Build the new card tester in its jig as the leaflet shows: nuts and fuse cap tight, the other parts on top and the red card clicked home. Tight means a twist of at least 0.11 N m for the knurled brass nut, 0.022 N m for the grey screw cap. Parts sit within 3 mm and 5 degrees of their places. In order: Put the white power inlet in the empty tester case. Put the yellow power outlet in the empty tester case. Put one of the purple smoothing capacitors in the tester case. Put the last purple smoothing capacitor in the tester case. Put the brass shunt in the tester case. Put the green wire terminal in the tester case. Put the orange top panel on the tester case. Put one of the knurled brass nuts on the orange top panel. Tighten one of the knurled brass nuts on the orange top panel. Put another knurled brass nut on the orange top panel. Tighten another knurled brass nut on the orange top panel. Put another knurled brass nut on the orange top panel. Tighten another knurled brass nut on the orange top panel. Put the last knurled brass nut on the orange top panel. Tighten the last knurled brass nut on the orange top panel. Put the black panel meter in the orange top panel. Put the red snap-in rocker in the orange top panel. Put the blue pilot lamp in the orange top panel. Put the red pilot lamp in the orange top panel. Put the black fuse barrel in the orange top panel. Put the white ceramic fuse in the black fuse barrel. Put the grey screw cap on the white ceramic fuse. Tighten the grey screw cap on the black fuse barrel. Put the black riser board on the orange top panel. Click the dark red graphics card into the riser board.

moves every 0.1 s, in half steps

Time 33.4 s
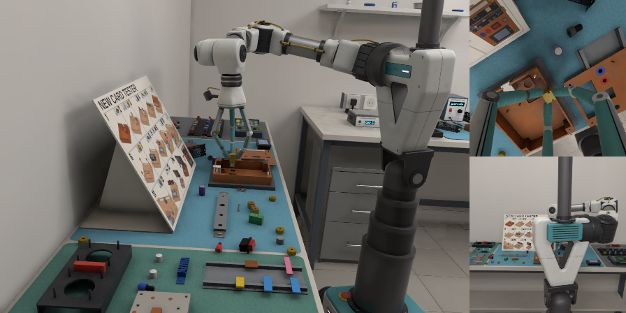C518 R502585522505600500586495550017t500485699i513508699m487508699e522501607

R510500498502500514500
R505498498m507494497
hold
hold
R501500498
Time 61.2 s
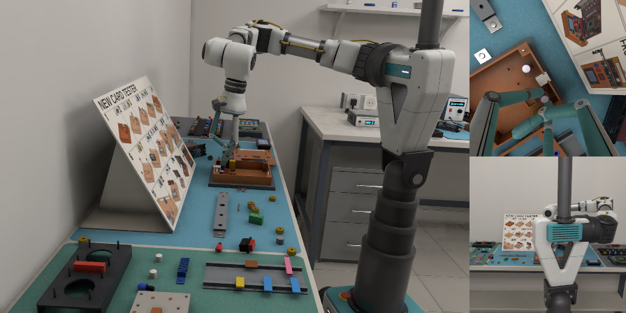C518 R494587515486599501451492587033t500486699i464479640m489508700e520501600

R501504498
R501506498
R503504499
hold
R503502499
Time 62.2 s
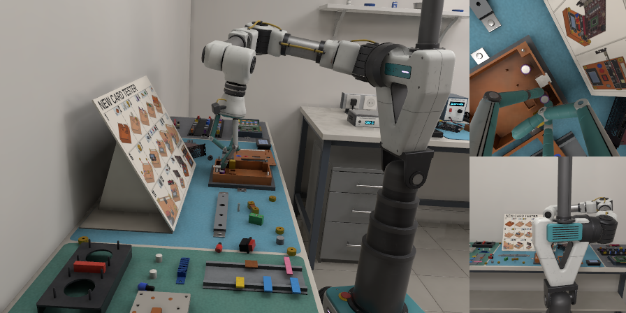C518 R494589515487599501451492587033t500486699i464479640m489508700e519502600

hold
hold
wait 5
Rt500497500m497501500
Rt500498500m498501500
hold
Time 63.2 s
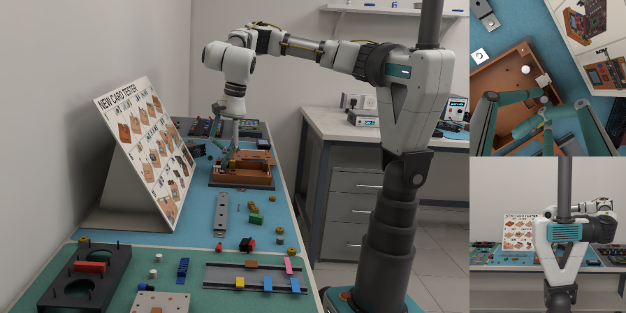C518 R494590515487599501451492587035t500484699i464479640m487509700e519502600

Rt500499500m499501500
Rm499500500
hold
Rm499500499
hold
hold
Rm499500500
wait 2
R503486499
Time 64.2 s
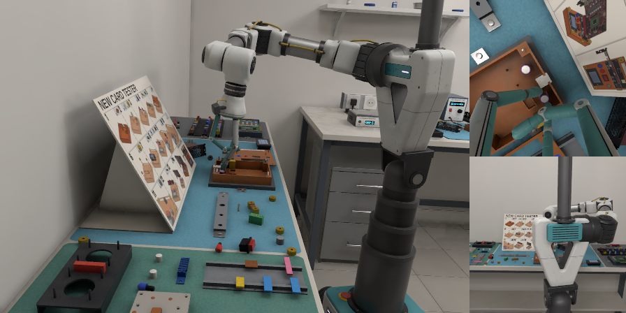C518 R494590515487599501451492587038t500483699i464479640m485509699e519502600

R503474499
R504462497
R505464498
R505474498
R503486499
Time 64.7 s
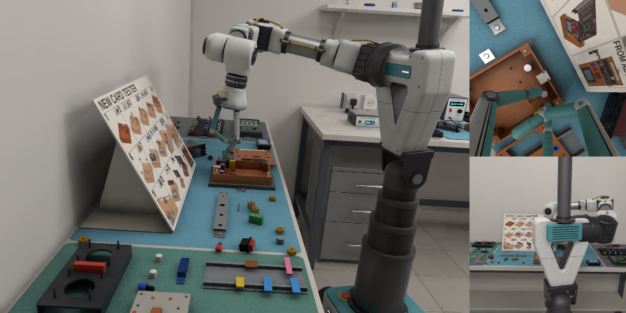C518 R494584515486599501451492587038t500483699i464479640m485509699e520500600

hold
hold
hold
R504482493500502500500t500497500i517510533m498501500
R508470484498506499500t500496500i554531559m497501500
R515466463497512496500m497501500
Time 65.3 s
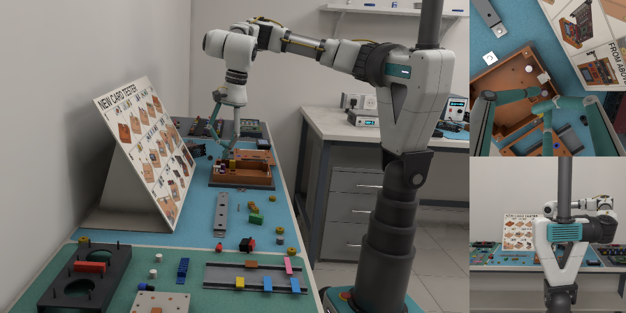C518 R495581513487599501453493588017t500480700i496498688m483510699e520499600

R523476442497520496500
R529488414496530495500
R538496393497538494500e481494407
R543500378495544493500
R546500373495548493500
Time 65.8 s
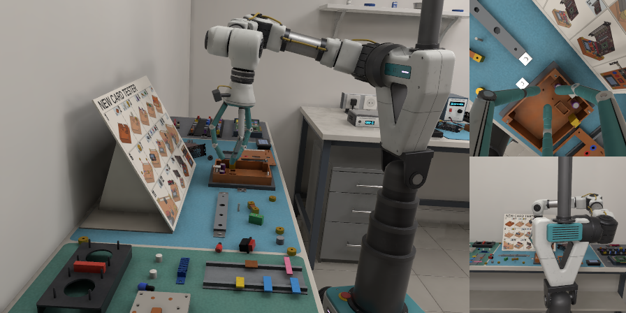C518 R502579494492600501475497597029t500479700i518510699m482510699e517497583

R548500369495550493500
R548500369496550491500
R545500370497548492500
R543502378497546492500
R538504393498540495500
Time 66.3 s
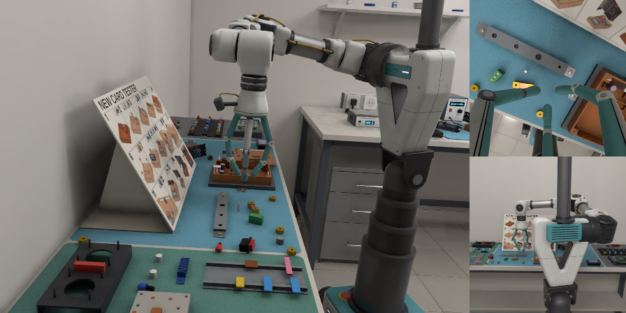C518 R510579469498600501508499600029t500479700i518510699m482510699e516499557

R534508414497532496500
R522516441498522499500
R514522464498514499500
R507518483
hold
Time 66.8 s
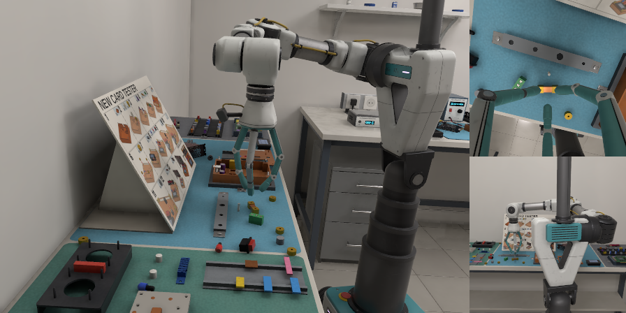C518 R515583456500600500525500597029t500479700i518510699m482510699e518502545

R504502497
hold
hold
hold
R501510498
R500524500
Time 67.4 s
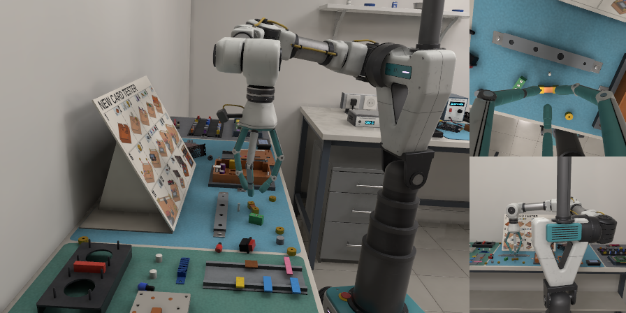C518 R515583456500600500525500597029t500479700i518510699m482510699e518502545

R500536500
R500540500
R503538499
R503536499
R503528499
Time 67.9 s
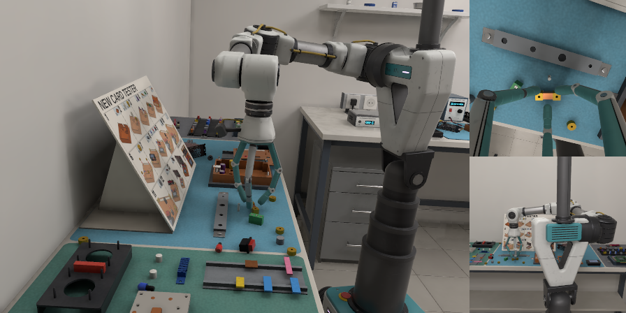C518 R515591456500600500525500597029t500479700i518510699m482510699e518507544

R501518498
R503508499
hold
R503500499
hold
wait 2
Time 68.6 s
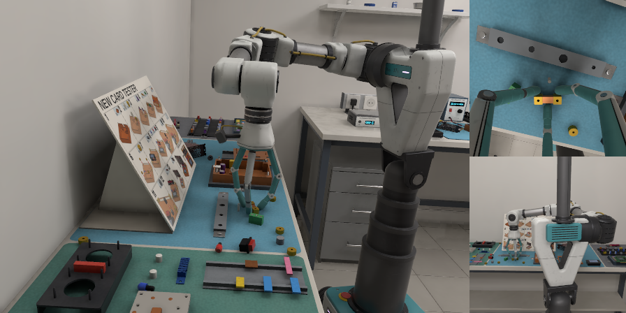C518 R515595456500600500525500597029t500479700i518510699m482510699e518508544

Rt500503500i498499500m502499500
Rt500505500i497498500m504498500
Rt500505500i496498500m504498500
Rt500505500i497498500m504498500
Rt500504500i497498500m504498500
Rt500501500i500500501m501499500
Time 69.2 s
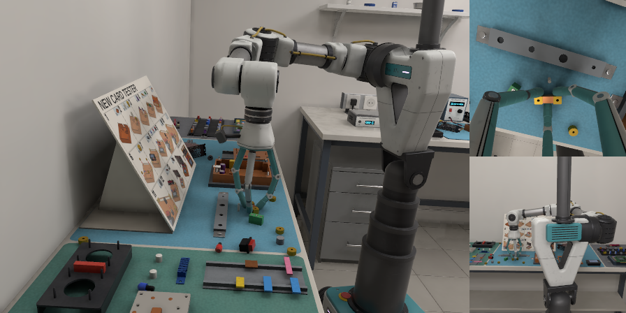C518 R515595456500600500525500597019t500485700i514508699m486508700e518508544

Rt500504498i495498498m506496497
Rt500506497i492496497m509495496
hold
R503494499t500505499m510494497
R503488499i496501500m509493497e502490496
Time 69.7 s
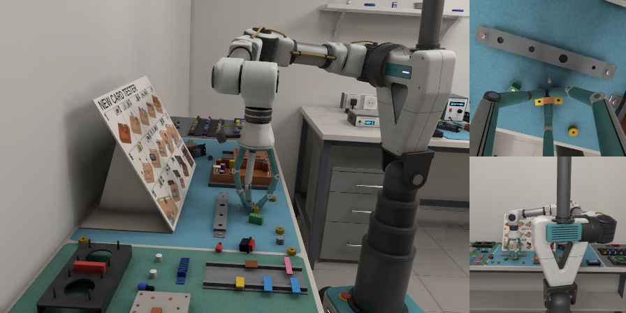C518 R515595456500600500525500597012t500489698i509503697m487509699e518508544

R503480499i498503500m508492497
R503476499500498500500
R503478499
R501482498
R501488498i497503500m508491497
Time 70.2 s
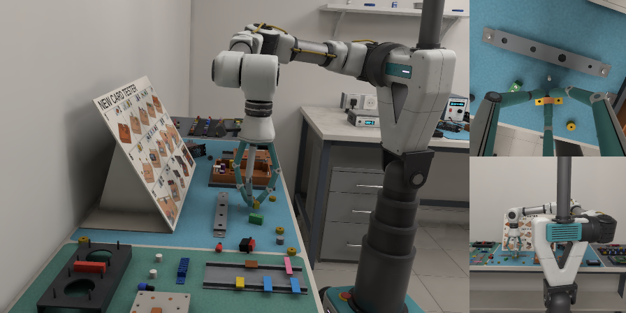C518 R515591456500600500524500597011t500489698i509504698m487509699e518505544

hold
hold
Rt500504499i497499499m510494497
hold
R503496499
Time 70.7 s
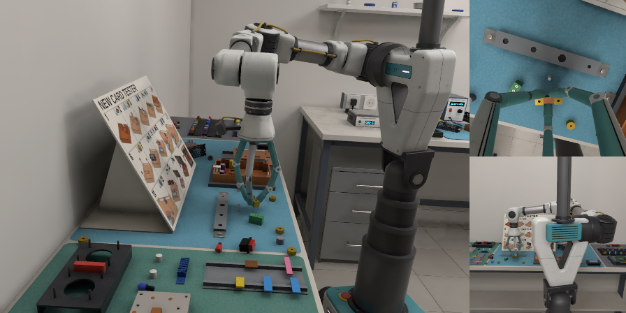C518 R515590456500600500524500597011t500489698i509503698m487509700e518505544

R503484504500502500500
R499470511
R494456529500506500500i496501499m508492497
R488452548501508498500
R478464577502514496500
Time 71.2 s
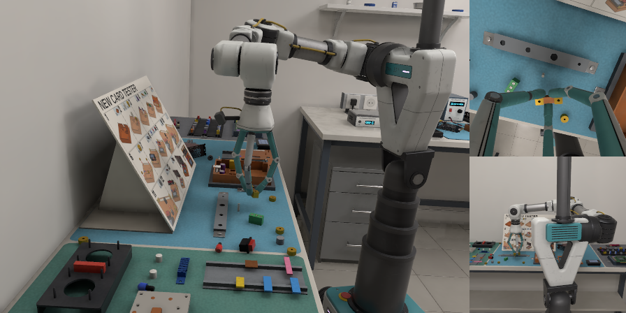C518 R514584460501600500527500596011t500489698i508503697m487509700e517501549

R471480598501518494500
R465492615501520494500
R464496621501522494500
R464498621503522495500
R467502616503520495500
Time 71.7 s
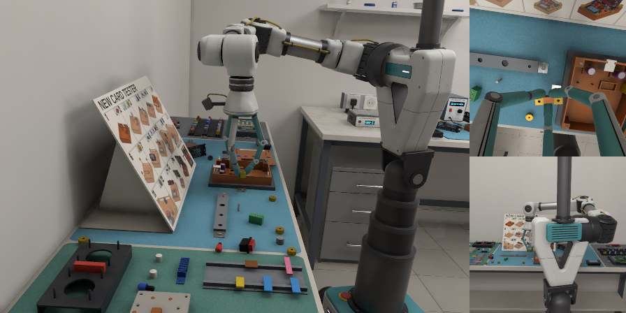C518 R506582484504600500540498592011t500489699i508503697m487509700e515501572

R471516598505516496500
R478532577505514496500i496502499m508492496e505512564
R488540548e503516538
R493536526
R499522511
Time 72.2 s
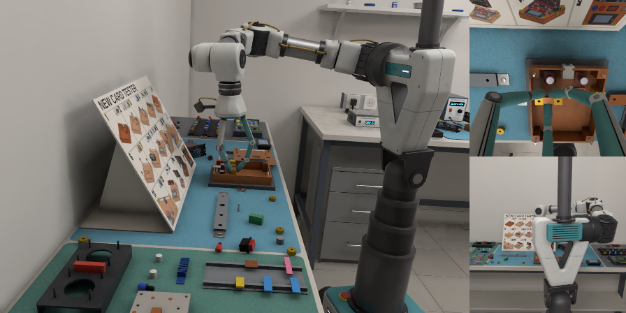C518 R502588500507600501548496587011t500489699i508504697m486508700e516503585

R501510503500502500500
hold
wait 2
R501498498
R501500498498502499500
R500502500
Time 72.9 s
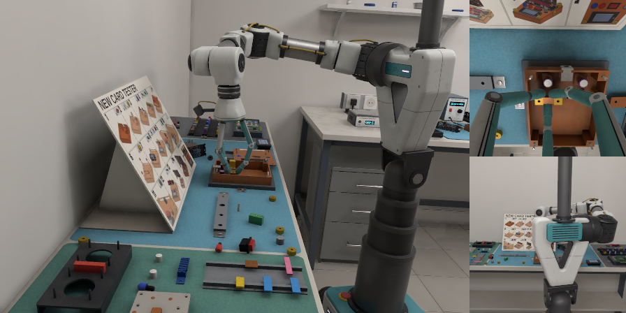C518 R502590500508600501549496587011t500489699i508504697m486508700e516504586

R500504500496502498500
hold
R503504499
R505502498
R505502498
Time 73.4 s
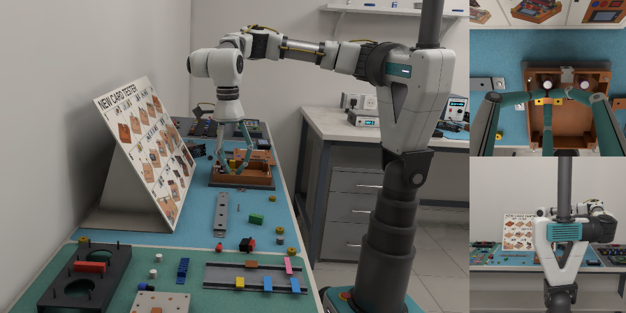C518 R502591500509600499550497587011t500489699i508504697m486508700e516506587

R504502497i497499499m510494496
R501502498
R501504498
R503504499
R503506499
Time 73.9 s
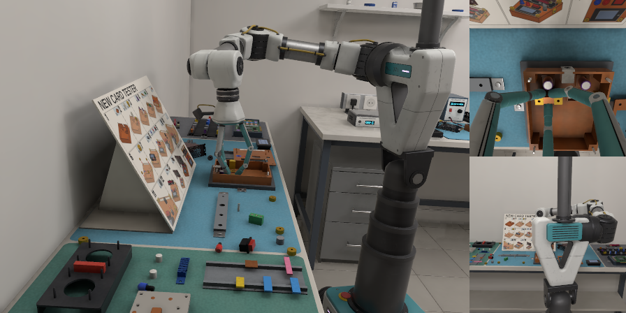C518 R502592500509600499550497587010t500489699i508503697m487509700e516506587

R503504499
hold
Ri497501499m508493497
hold
hold
Rt500502499i498501499m504496498
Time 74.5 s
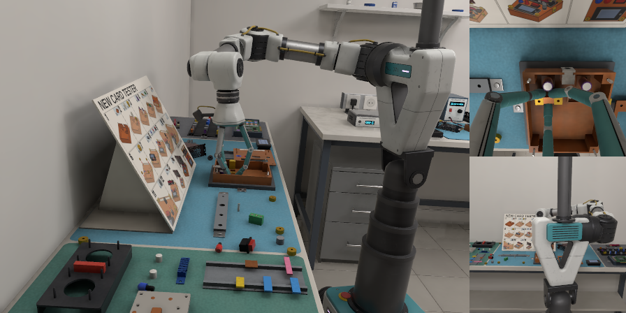C518 R502593500509600499550497587010t500489699i508503697m486509700e516507587

Rt500499500i500500501m501500500
Ri501500500m499501500
Rt500498500i502501500m499501500
Rt500498500i502502500m498501500
Rt500497500i503502500m498501500
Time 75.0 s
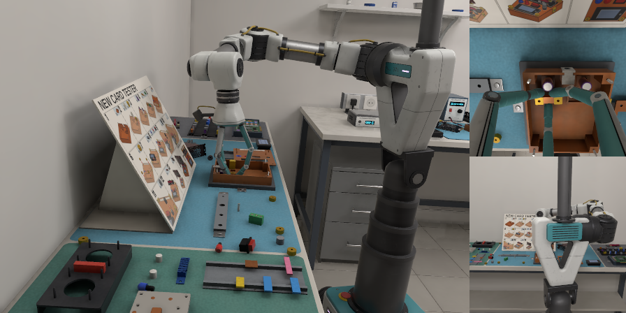C518 R502593500509600499550497587016t500487699i510504697m484510700e516507587

Rt500497500m498501500
Ri502501500m500500499
Rt500497500i503503501
Rt500497501i504503502m500499500
R501492498i504503502
R501482498i502502501
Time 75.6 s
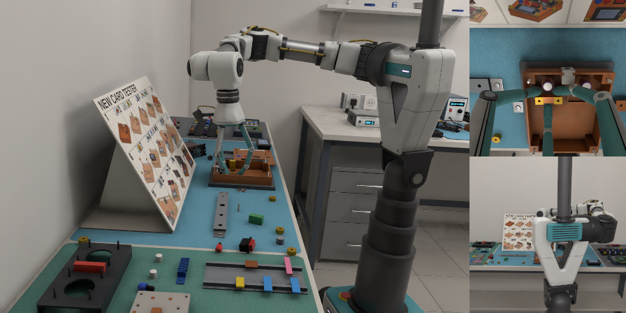C518 R502593500509600499550497587024t500481699i515508699m483510700e516507587

R501470498
R501464498i501501500
R503468499
R503480499
R503490499
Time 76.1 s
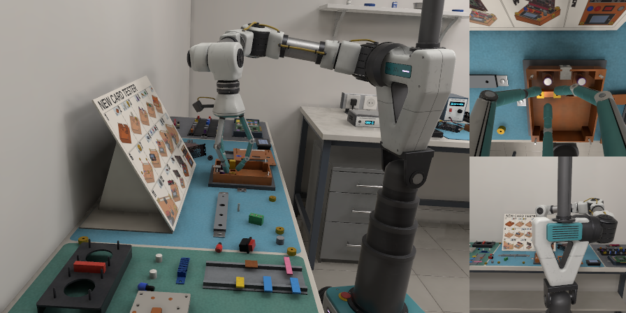C518 R501587500508600499550497587025t500481700i517509699m483510700e516504587

hold
hold
hold
R505480491t500497500i502502500m498501500
R507466479
R516462452501496503500
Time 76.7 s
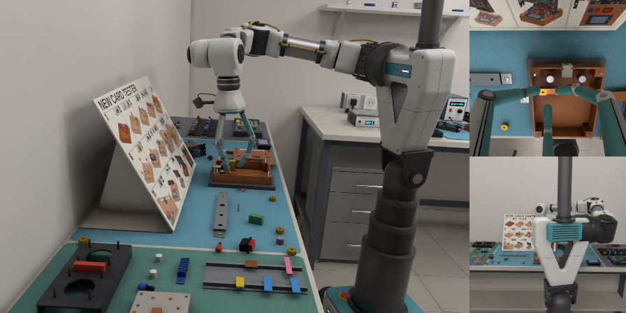C518 R502583499509600499550497587030t500478700i518511699m481511700e516503586

R524472424501494503500
R535482394502492505500
R541486370501490507500
R546488355501488507500e505490369
R547488349499488506500e513492362
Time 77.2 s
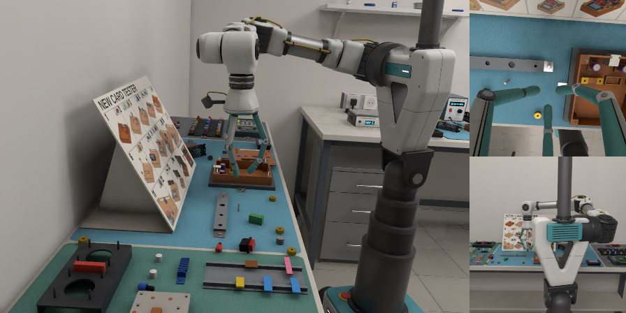C518 R509580474505600500544498590031t500478700i519511699m481511700e515500565

R546490351499488506500e522494358
R545490354499488506500
R541492370499490506500
R535496390499492506500
R526508424499494506500
